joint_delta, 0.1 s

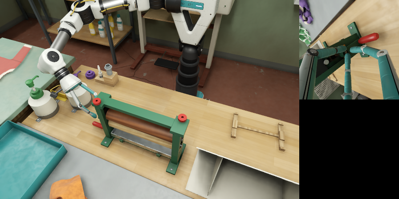R joints 88 56 -96 70 -46 63 -35, 673 -216 122, 15 68 -72, -80 -35 -49, 10, tips 0 -14 201, 8 5 199, -12 2 200. Torso joints 291. Base. Camera 1041 281 830, -58 -33 -75, -45 89 -5

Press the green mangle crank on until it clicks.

R577491483489443565564504t500499499i504502501m498504500 B500500500
